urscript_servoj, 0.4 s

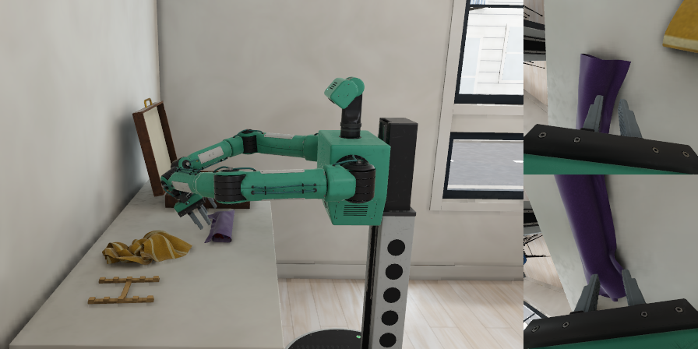R joints 90 30 -100 77 -64 103 -43, 586 -185 53, -54 1 -84, 84 1 -54, 35. L joints 89 8 -99 63 120 -100 -35, 590 -3 52, -54 0 -84, 84 0 -54, 24. Torso joints 575. Base. Camera 405 1667 686, -2 -97 -25, -100 1 2
servoj([1.5712, 0.5323, -1.7378, 1.3397, -1.1155, 1.7931, -0.7553]) # right
rq_move(173) # right
servoj([1.5583, 0.1415, -1.7328, 1.1041, 2.0949, -1.7410, -0.6031]) # left
rq_move(199) # left
set_torso([0.575])
set_base([0.000, 0.000, 0.0000])

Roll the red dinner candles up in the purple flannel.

servoj([1.6484, 0.5917, -1.7106, 1.5130, -1.2250, 1.6717, -0.6607]) # right
rq_move(108) # right
servoj([1.6712, 0.2495, -1.7505, 1.3212, 1.9935, -1.6100, -0.5248]) # left
rq_move(189) # left
